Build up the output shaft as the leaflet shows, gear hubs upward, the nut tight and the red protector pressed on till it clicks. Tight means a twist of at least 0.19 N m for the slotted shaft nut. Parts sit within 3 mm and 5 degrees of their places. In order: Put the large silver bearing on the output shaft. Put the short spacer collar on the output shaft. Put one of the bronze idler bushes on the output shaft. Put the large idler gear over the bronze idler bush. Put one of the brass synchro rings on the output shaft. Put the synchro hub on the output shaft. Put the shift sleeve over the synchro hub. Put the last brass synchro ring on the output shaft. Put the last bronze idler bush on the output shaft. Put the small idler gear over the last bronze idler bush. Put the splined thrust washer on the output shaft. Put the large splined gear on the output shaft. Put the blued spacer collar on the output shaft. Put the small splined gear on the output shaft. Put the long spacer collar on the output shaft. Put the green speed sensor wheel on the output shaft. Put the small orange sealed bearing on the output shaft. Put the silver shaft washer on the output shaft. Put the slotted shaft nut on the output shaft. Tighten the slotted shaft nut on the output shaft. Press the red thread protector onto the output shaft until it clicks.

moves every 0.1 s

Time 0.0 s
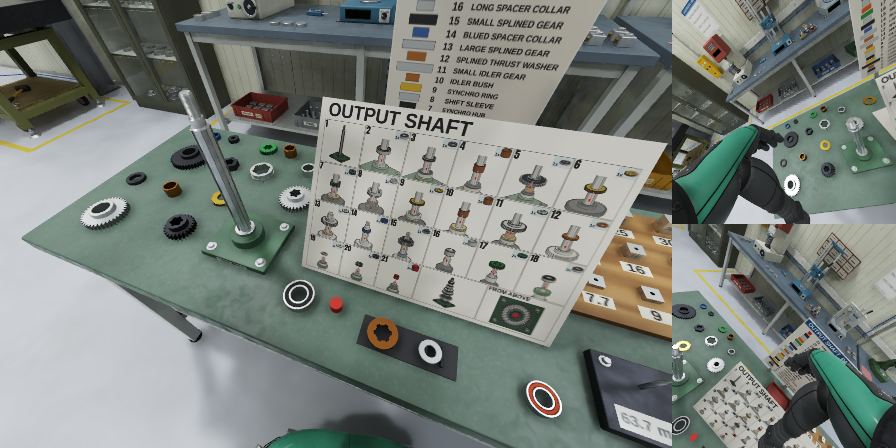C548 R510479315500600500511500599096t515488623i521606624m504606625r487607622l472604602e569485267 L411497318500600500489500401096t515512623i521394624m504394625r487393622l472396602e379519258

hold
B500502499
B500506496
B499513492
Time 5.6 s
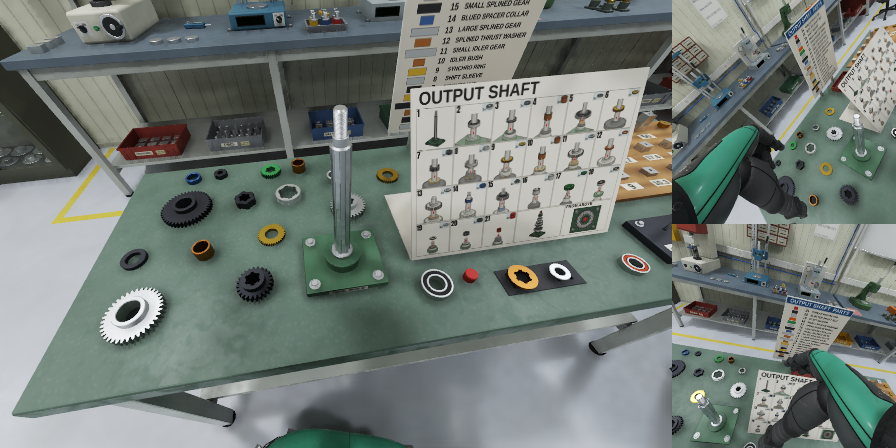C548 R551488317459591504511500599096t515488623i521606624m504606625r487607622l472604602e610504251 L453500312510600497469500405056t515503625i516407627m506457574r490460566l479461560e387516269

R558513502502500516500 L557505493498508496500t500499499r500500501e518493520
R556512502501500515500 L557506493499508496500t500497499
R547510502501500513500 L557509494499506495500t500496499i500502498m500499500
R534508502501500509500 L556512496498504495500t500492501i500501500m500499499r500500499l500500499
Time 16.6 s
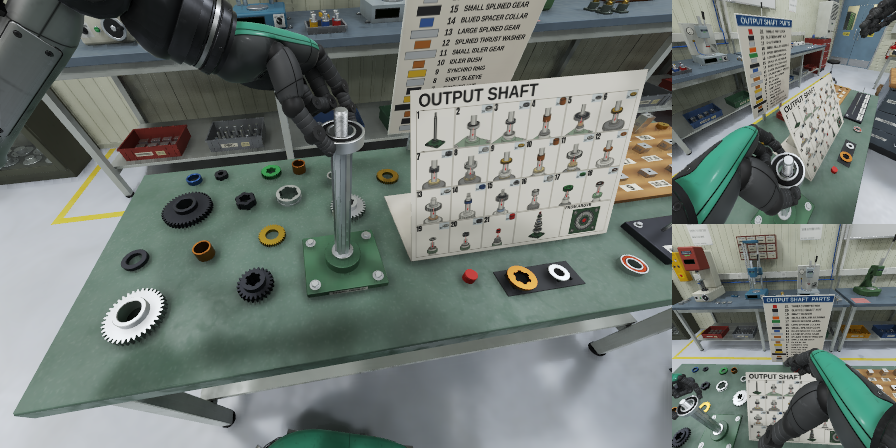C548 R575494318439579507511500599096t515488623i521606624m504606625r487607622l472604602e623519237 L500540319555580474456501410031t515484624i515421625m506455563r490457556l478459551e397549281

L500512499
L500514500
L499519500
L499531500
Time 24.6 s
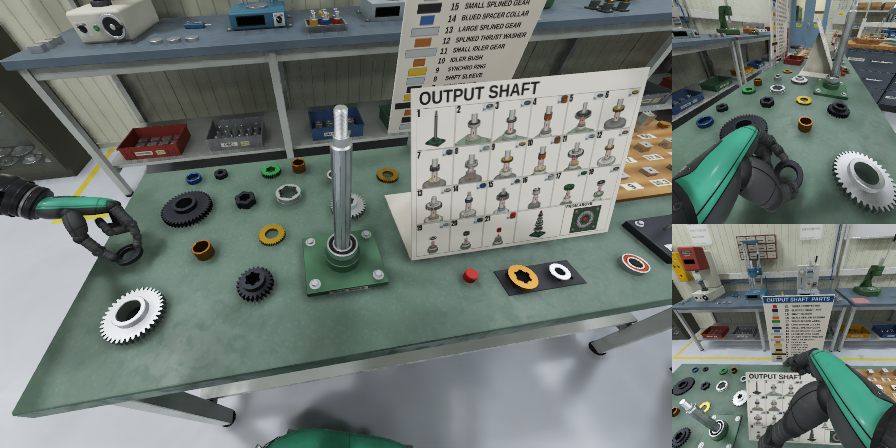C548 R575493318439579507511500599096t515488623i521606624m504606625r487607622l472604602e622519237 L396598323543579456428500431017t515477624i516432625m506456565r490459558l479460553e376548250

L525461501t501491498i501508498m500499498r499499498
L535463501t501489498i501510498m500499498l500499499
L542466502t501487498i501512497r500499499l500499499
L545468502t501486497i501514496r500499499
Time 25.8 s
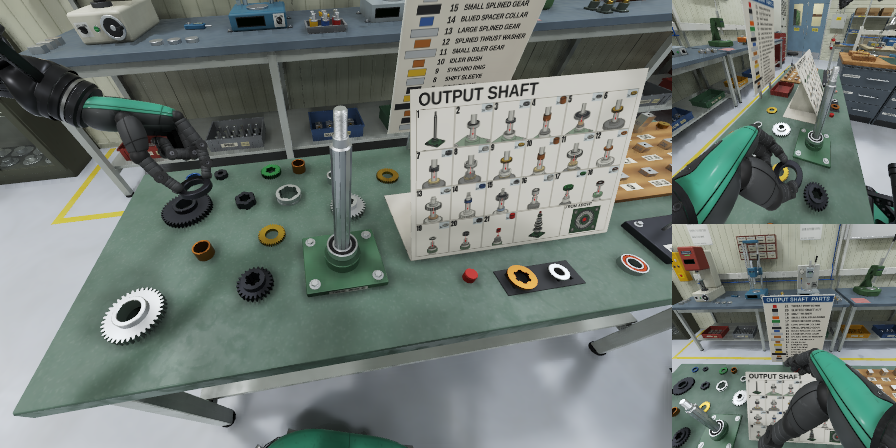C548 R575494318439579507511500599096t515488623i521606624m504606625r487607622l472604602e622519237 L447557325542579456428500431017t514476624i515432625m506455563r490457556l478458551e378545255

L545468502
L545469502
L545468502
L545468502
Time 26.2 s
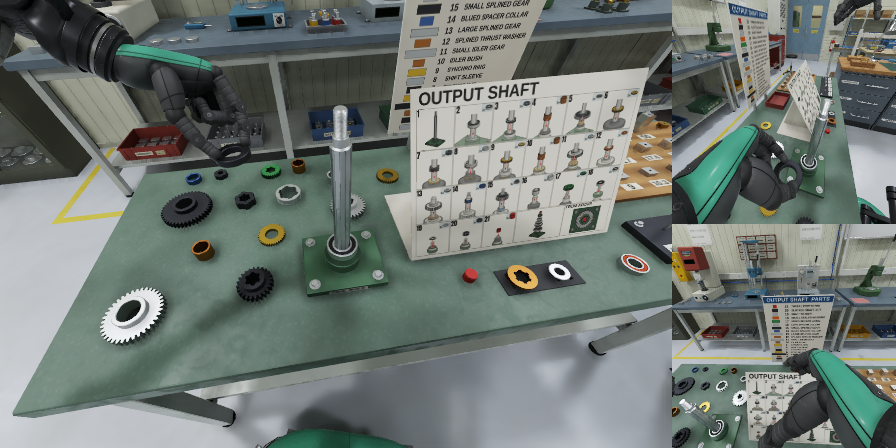C548 R575493318439579507511500599096t515488623i521606624m504606625r487607622l472604602e622519237 L466544326542579456427500431017t514476624i515432625m506455563r490457556l478458551e385548268

L545468502
L545467502
L543468502
L541471502e527485526
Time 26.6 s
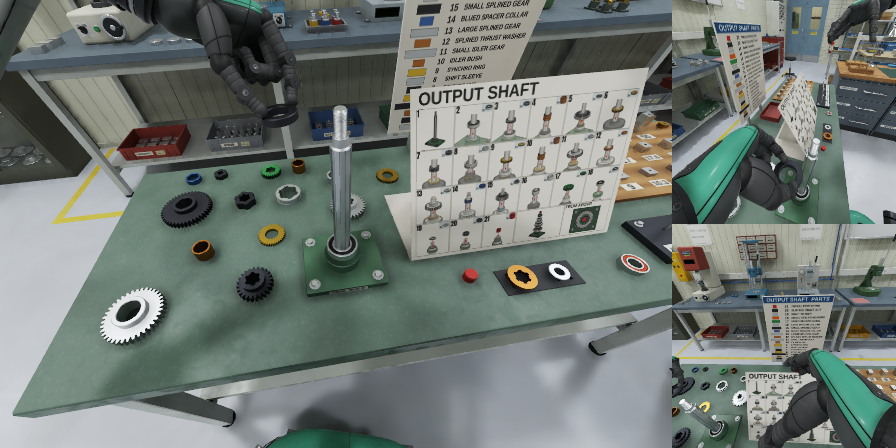C548 R575494318439579507511500599096t515488623i521606624m504606625r487607622l472604602e622519237 L484532327542579456427500431017t514476624i515432625m506455563r490457556l478458551e396545281

L534476501
L525482500
L514489500
hold
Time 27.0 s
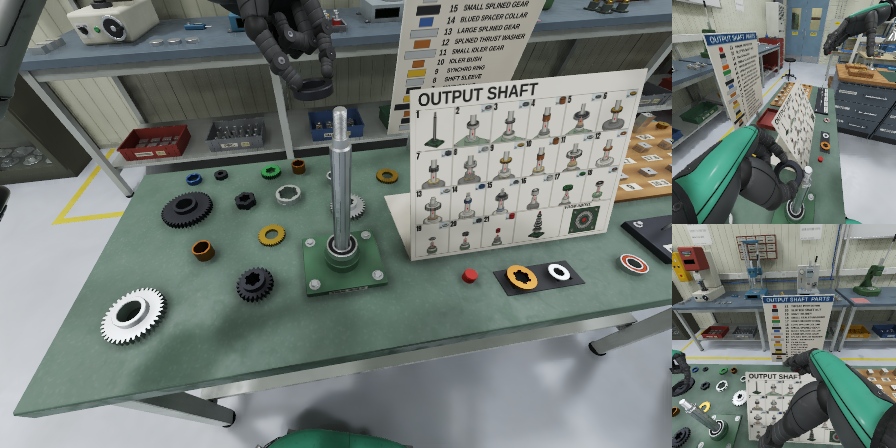C548 R575494318439579507511500599096t515488623i521606624m504606625r487607622l472604602e622519237 L493525327542579456427500431017t514476624i515432625m506455563r490457556l478458551e404541288

hold
L499500500500500499500
hold
hold
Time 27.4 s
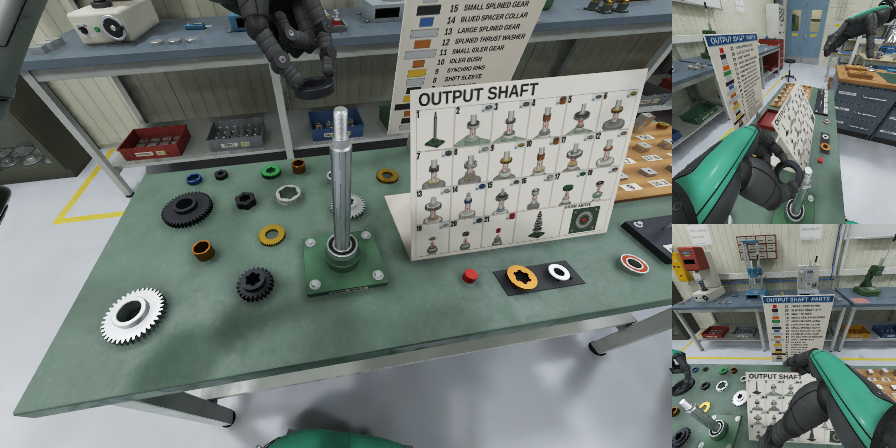C548 R575494318439579507511500599096t515488623i521606624m504606625r487607622l472604602e622519237 L493525327543579456427501431017t514476624i515432625m506455563r490457556l478458551e404541288

L506498494500500501500
L513498487501500503500
L518501482502500504500
L519507482503500503500
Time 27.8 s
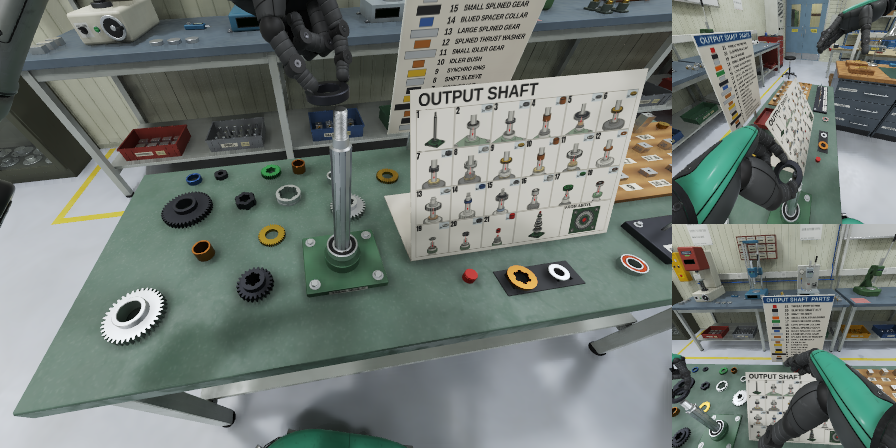C548 R575494318439579507511500599096t515488623i521606624m504606625r487607622l472604602e622519237 L498526322540581457427499431017t514476624i515432625m506455563r490457556l478458551e405540289

L513520487502500502500
L505530495
L499528499
L499519500
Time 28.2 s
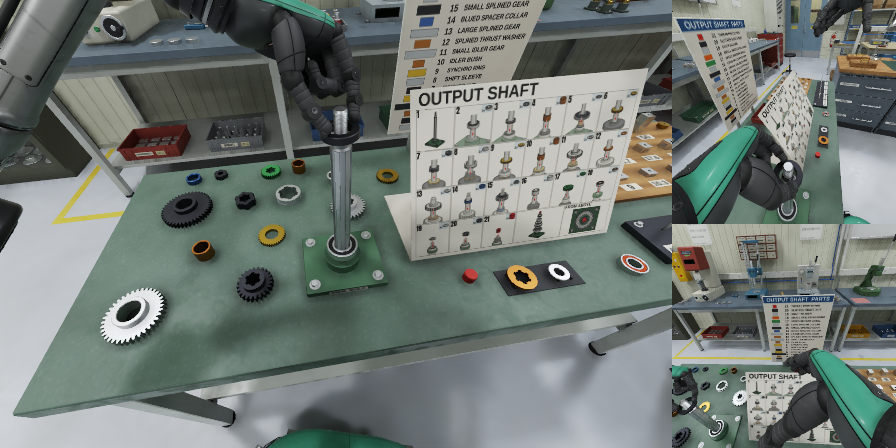C548 R575494318439579507511500599096t515488623i521606624m504606625r487607622l472604602e622519237 L500536320539582458427499431017t514476624i515432625m506455563r490457556l478458551e404544287

L500512500
L500511500
L500513500
L499518500
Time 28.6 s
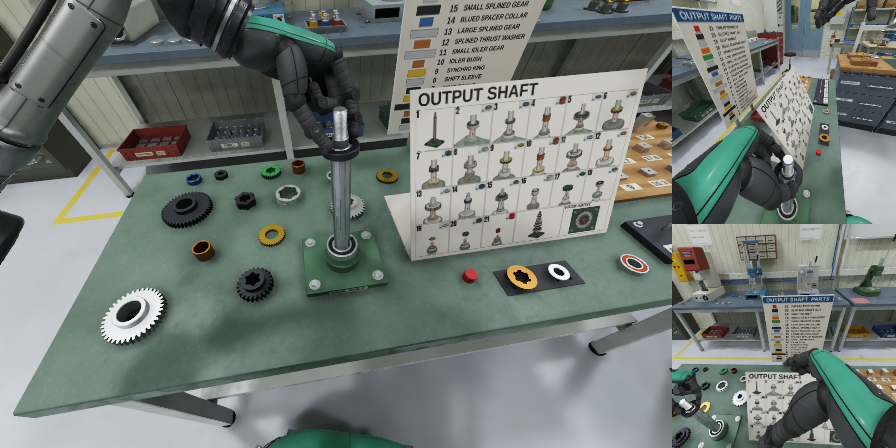C548 R575494318439579507511500599096t515488623i521606624m504606625r487607622l472604602e622519237 L501542320539582458427499431017t514476624i515432625m506455563r490457556l478458551e402547286

L499529500e492509492
L499539500
L499546500
L499548500
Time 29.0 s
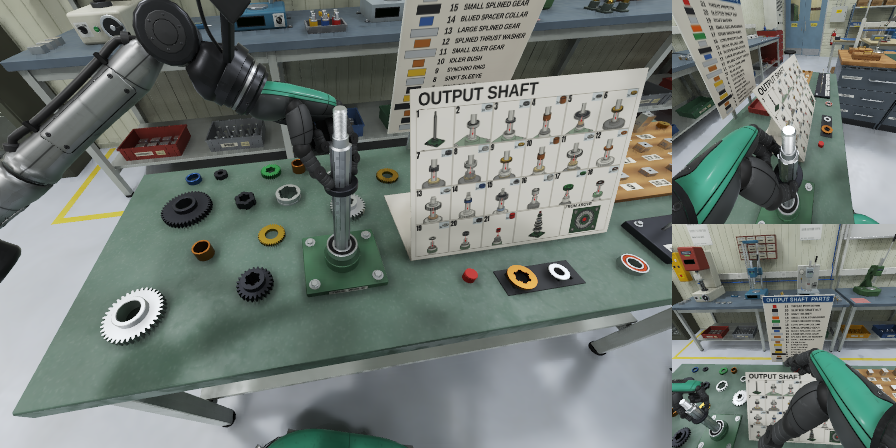C548 R575494318439579507511500599096t515488623i521606624m504606625r487607622l472604602e622519237 L500557320539582458427499431017t515476624i515431625m506455563r490457556l478458551e399552282

L499549500
L499549500
L499548500
L499545500
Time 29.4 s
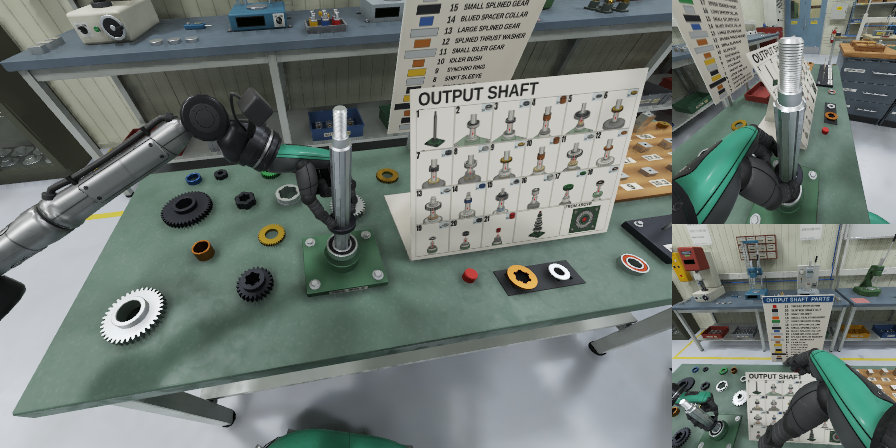C548 R575493318439579507511500599096t515488623i521606624m504606625r487607622l472604602e622519237 L500577320539582458427499431017t515475624i515431625m506455563r490457556l478458551e397560276

L499536500e497508492
L499526500
L499516500
L499511500
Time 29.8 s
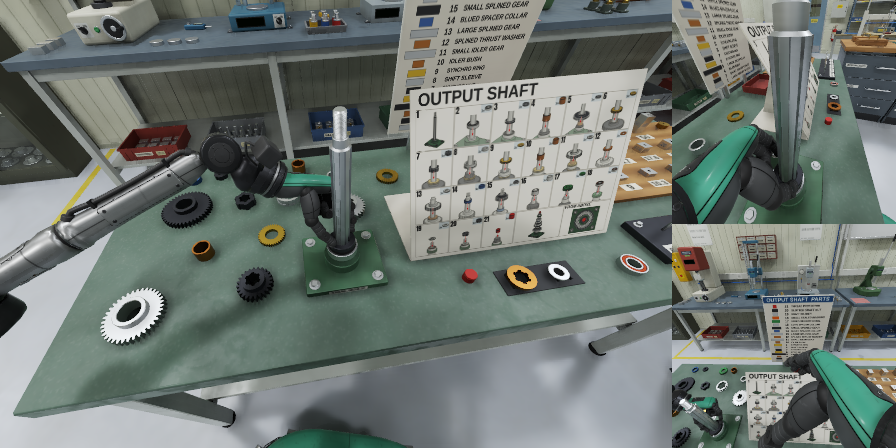C548 R575494318439579507511500599096t515488623i521606624m504606625r487607622l472604602e622519237 L500588320539582458427499431017t515475624i515431625m506455563r490457556l478458551e396563274

L499506500
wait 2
L500500500t501486497i502515496m500500501r500500501
L500499500t500498499i501503499m500501505r500501504l501501503
Lt500511500i500489500m500501509r500502508l501502507
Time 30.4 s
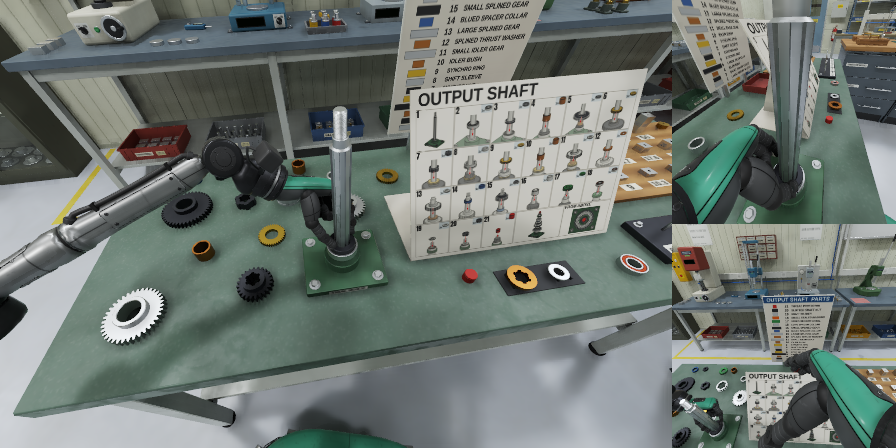C548 R575494318439579507511500599096t515488623i521606624m504606625r487607622l472604602e622519237 L500589320539582458427499431017t515475624i515431625m506456565r490458557l478459552e396563274

Lt500515500i500485500m500499507r500501506l500501505
L500498500t500515500i500483500m500500506r500500502l500501503
L499497501t500507500i500493500r500500502l500500502
L494496506
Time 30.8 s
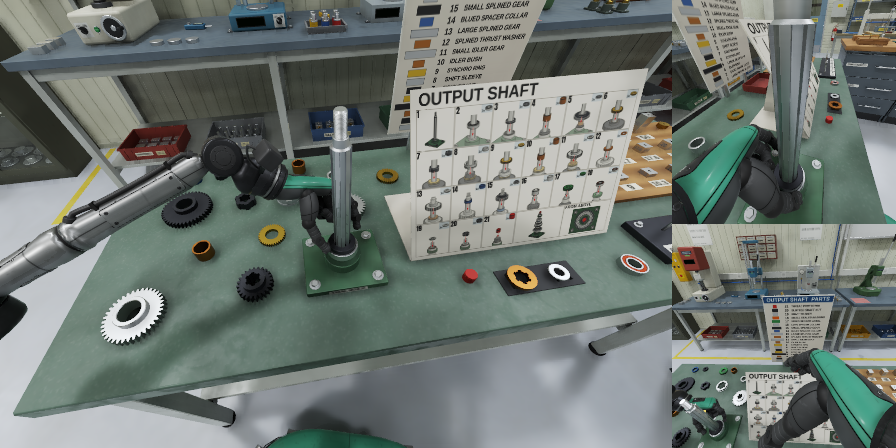C548 R575494318439579507511500599096t515488623i521606624m504606625r487607622l472604602e622519237 L500588320539582458427499431040t515490624i515415625m506456573r490459563l479461557e396563274

L487496511i500501500l500500502
L476494517i500501500r500501502
L465492520499500500500t500499500i500502500
L454494515t500495500i500504500
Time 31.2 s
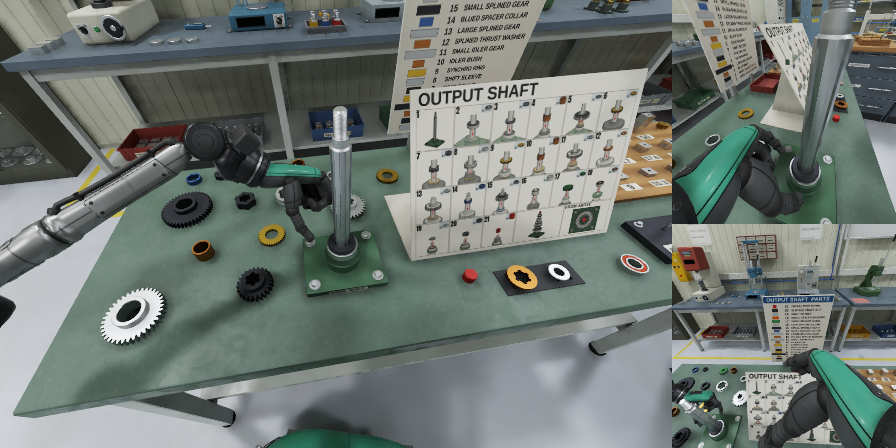C548 R575494318439579507511500599096t515488623i521606624m504606625r487607622l472604602e622519237 L491586326539582458428499431039t515490624i515416625m506456574r490460566l478461559e394561273

L448499507499500499500t500498500i500502500
L445502503t500496500i500504500
L445503501499500499500t500492499i500509499m500500497r500500497l501500498
L445503501t500499500i500502500m500500501r499500500l501500500e481485479
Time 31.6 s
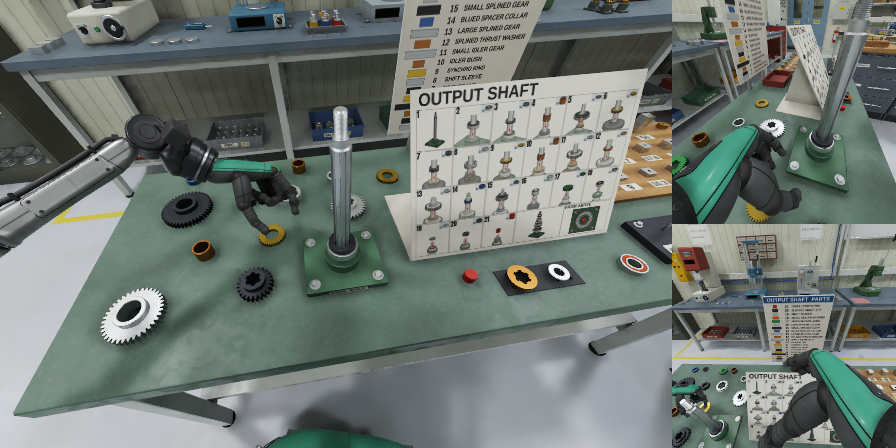C548 R575494318439579507511500599096t515488623i521606624m504606625r487607622l472604602e622519237 L470586329540581458428499431030t515485624i515422625m506456573r490460565l479461559e385557264

L445503501499500499500m500500501r500500501e483485480
L445502502498500499500e487486483
L445503501t500500501
L446504501t500499500
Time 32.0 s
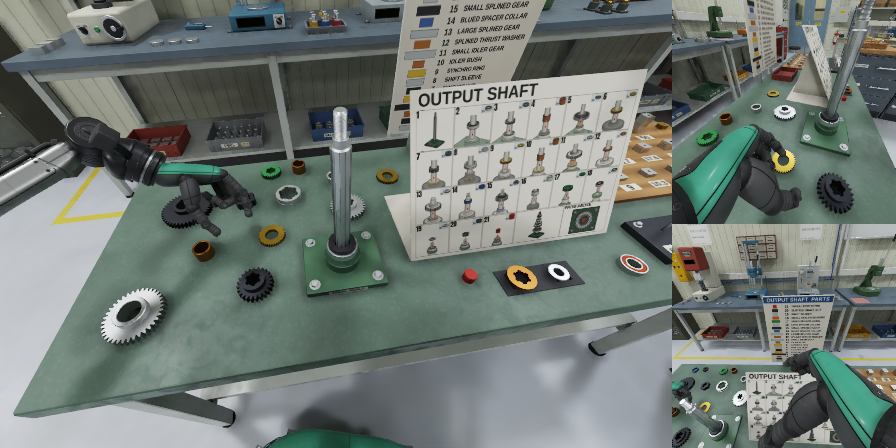C548 R575494318439579507511500599096t515488623i521606624m504606625r487607622l472604602e622519237 L447588330542580456428499430032t515486624i515421625m506456574r490460566l479461559e379552256

L448507501499501499500t500499500
L455513501t500495499i500505499m500500499r500500499
L464519501t500499500i500501500m500500501r499500500
L478521500499500500500m500500501
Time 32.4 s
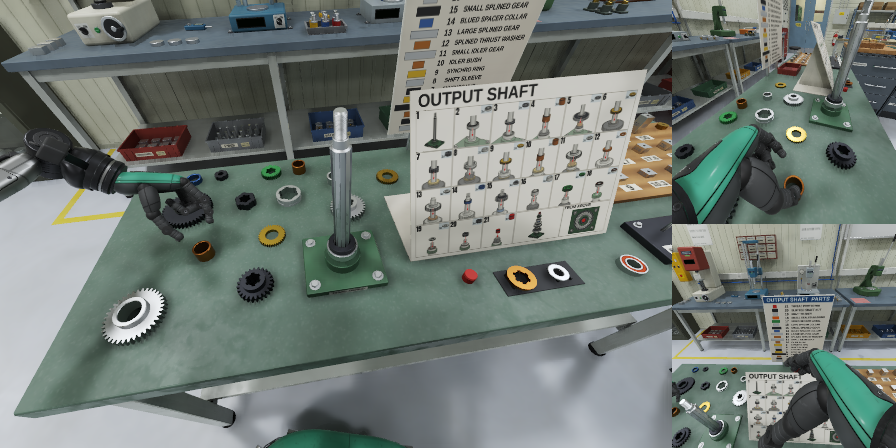C548 R575494318439579507511500599096t515488623i521606624m504606625r487607622l472604602e622519237 L428593330542579456428500431027t515483624i515424625m506456574r490460566l479461559e378551254

L490518500
L498511500t500501500
L500504500
hold
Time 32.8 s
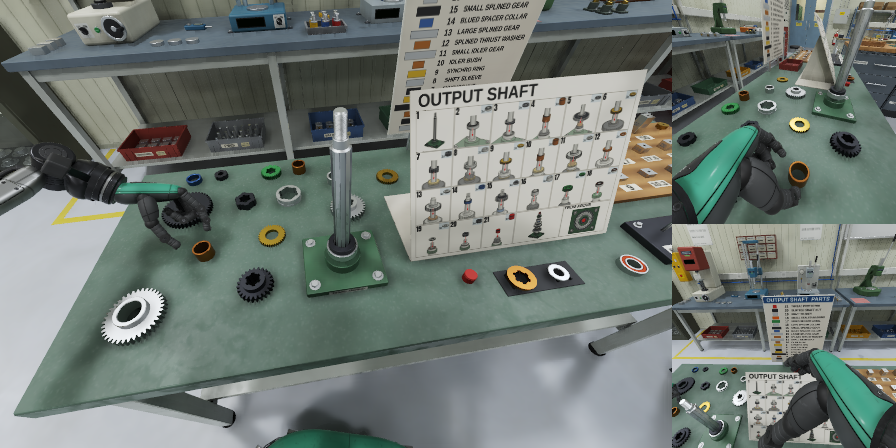C548 R575494318439579507511500599096t515488623i521606624m504606625r487607622l472604602e622519237 L426598330542579455428499431030t515484624i515422625m506456575r490460566l479461559e379552254

hold
hold
L503503497t500502500i500498500
L507506493
L509511490t500502500i500498500
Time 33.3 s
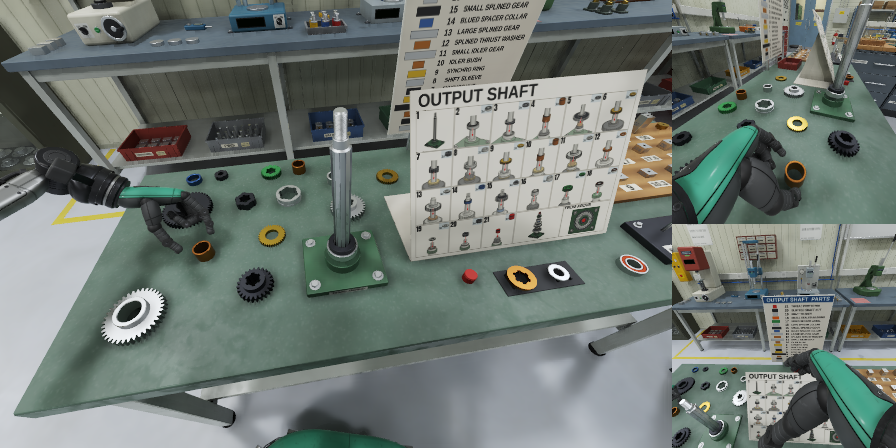C548 R575494318439579507511500599096t515488623i521606624m504606625r487607622l472604602e622519237 L428600328542579455428499431032t515486624i515421625m506456575r490460566l479461559e378552253

L509513490501500500500
L506513493
L504510497
L501506499
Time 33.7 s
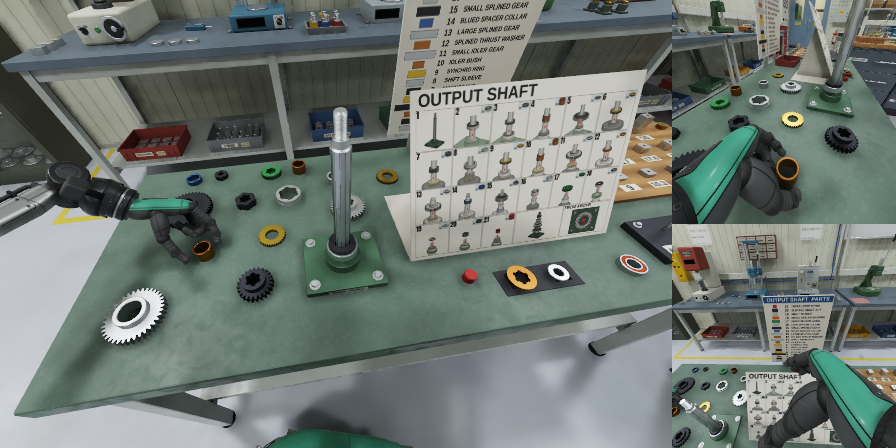C548 R575494318439579507511500599096t515488623i521606624m504606625r487607622l472604602e622519237 L430604326542579456428500431033t515486624i515420625m506456575r490460566l479461559e377552251

hold
L500500500
Lt500497500i500503500
Lt500494500i500505500
Li500505500
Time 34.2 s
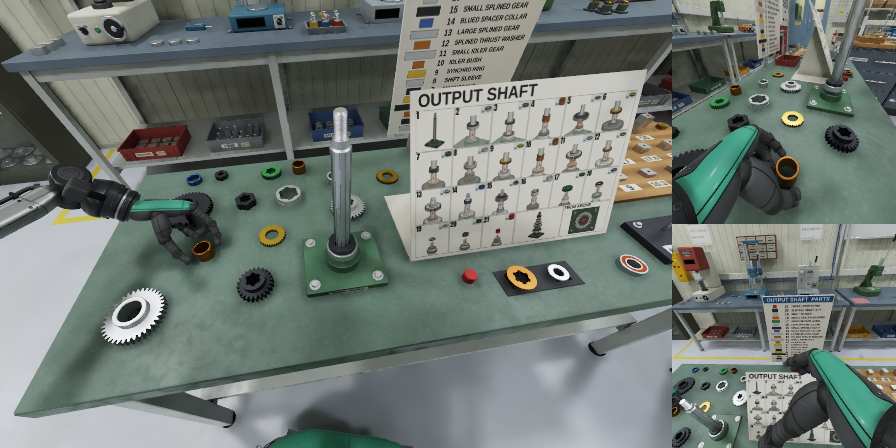C548 R575494318439579507511500599096t515488623i521606624m504606625r487607622l472604602e622519237 L430605326542579456428500431029t515484624i515423625m506456575r490460566l479461559e377553251

Lt500496500i500505500
Lt500496500i500505500
Li500505500
Lt500496500i500505500
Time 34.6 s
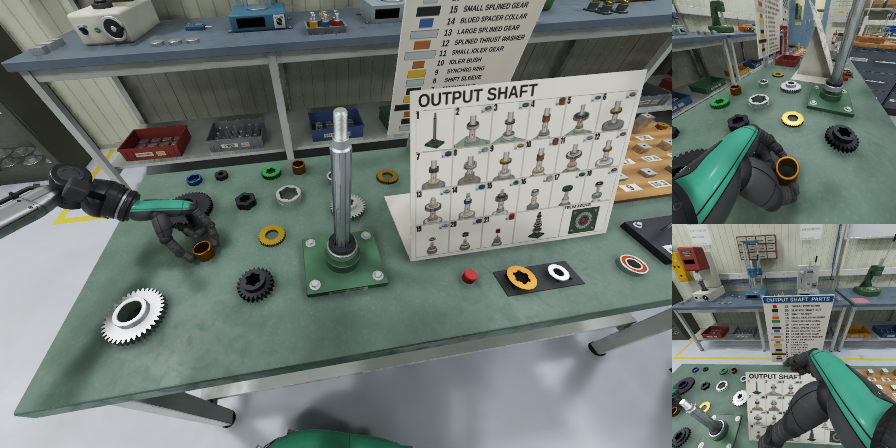C548 R575494318439579507511500599096t515488623i521606624m504606625r487607622l472604602e622519237 L430605326542579456428500431021t515479624i515428626m506456575r490460566l479461559e377553251

Lt500496500i500505500
Lt500496500i500501500
Lt501493499i501508498m500500499r500500499
Lt501485496i502517495m500500497r501500497l500500497
Lt502478493i503524492
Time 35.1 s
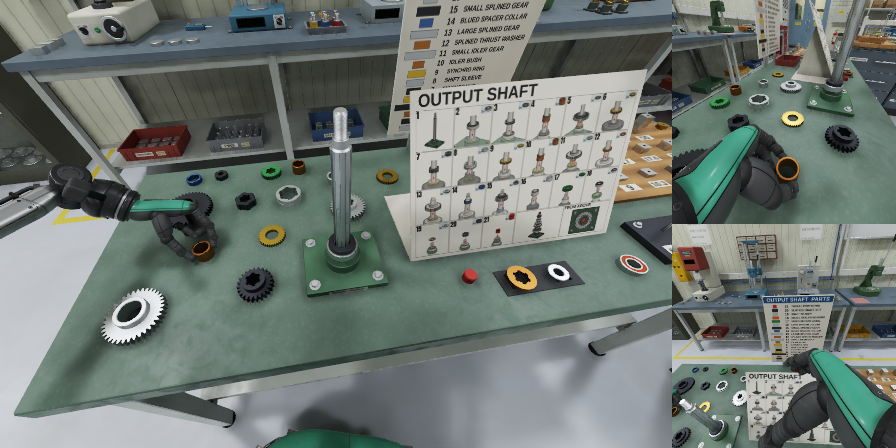C548 R575494318439579507511500599096t515488623i521606624m504606625r487607622l472604602e622519237 L430605326542579456428500431017t515476624i515432625m506456573r490460564l479461558e377553251

Li503522493m500500497r500500497
Lt502477494i504523493m500500497r500500497l501499498
Lt502478494m500500497r500500497l501499498
Li503523493m500500497r500500497l501499498
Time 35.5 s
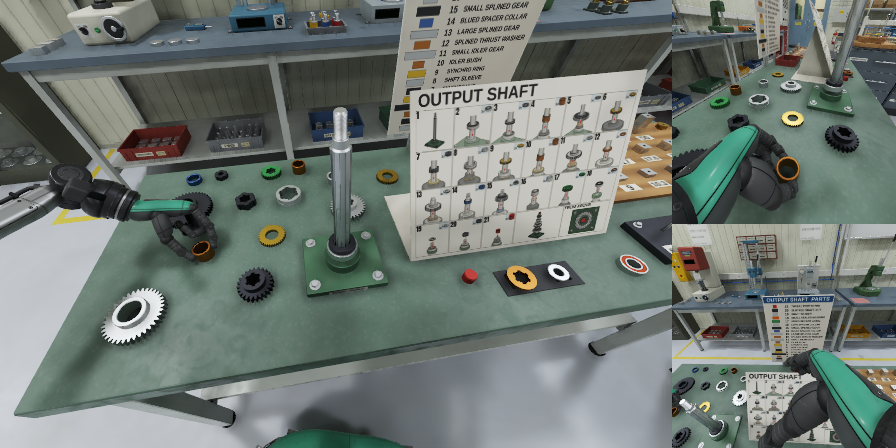C548 R575494318439579507511500599096t515488623i521606624m504606625r487607622l472604602e622519237 L430605326542579456428500431016t515476624i517432625m507456569r490460561l479460555e377553251

Lm500500497r500500497l500500498
hold
L500495500m500500497r500499498l500500498
L500487500
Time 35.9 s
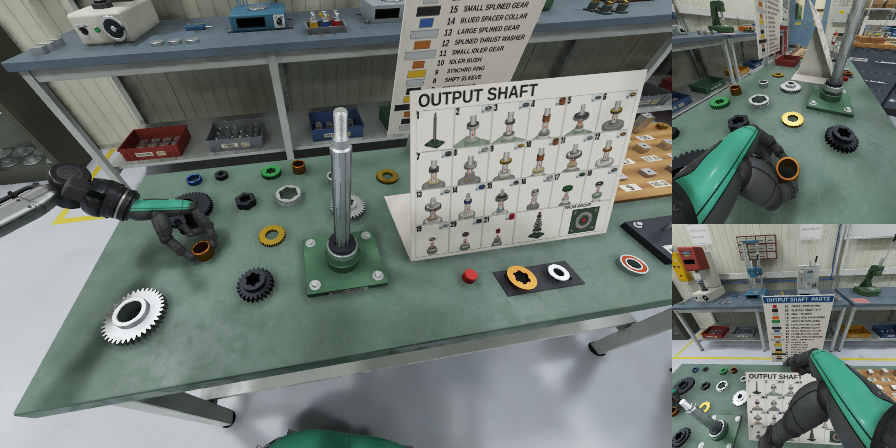C548 R575494318439579507511500599096t515488623i521606624m504606625r487607622l472604602e622519237 L430604326542579456428500431017t515476624i516432625m507456566r491460558l479460553e377552251

L503476500m500500497l500499498
L509465499m500499498r499499499
L518459499
L528458500e499491504
